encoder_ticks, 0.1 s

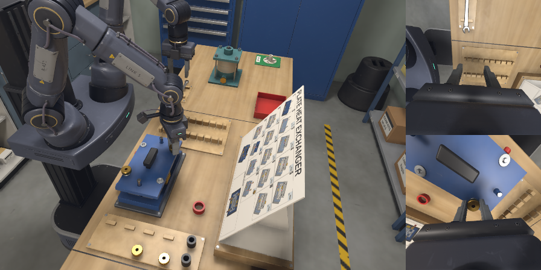R joints -30 32 -22 105 -11 49 159, 444 -139 104, 0 0 -100, -62 78 0, 29. L joints -41 12 -24 111 -16 65 115, 371 156 202, 0 0 -100, 100 0 0, 50. Torso joints 482. Base. Camera 668 -753 756, -15 72 -67, 97 24 4
1705,2417,1797,3238,1928,2606,3863,29,1587,2181,1777,3315,1864,2784,3355,50,482,0,0,2048

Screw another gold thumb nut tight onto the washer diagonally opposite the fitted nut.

1697,2417,1789,3239,1931,2603,3888,44,1587,2181,1777,3315,1864,2783,3355,50,482,0,0,2048
